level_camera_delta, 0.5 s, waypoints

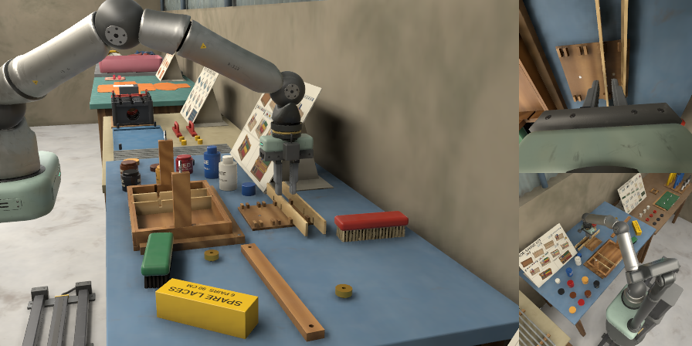R 59 377 1156, 0 100 0, 96 0 26, 22. Base. Camera 441, 0 28 96, 100 0 0

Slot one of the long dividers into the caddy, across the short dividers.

R499532500500500500500 B500500500
